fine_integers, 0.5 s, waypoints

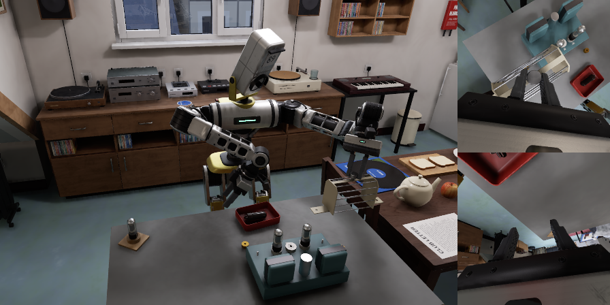R 408 -151 126, -10 -54 -83, 98 -19 1, 60. L 580 234 289, 37 -33 -87, -68 -74 0, 25. Base. Camera 1403 -371 856, -86 20 -47, 21 98 1
40798,-15087,12568,20789,17195,-6202,6025,58044,23370,28896,26742,-10405,7151,2478,0,0,0

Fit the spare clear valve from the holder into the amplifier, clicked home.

41874,-34987,13443,23944,14807,-6070,6025,58029,23346,29012,26744,-10405,7166,13,-1,0,3
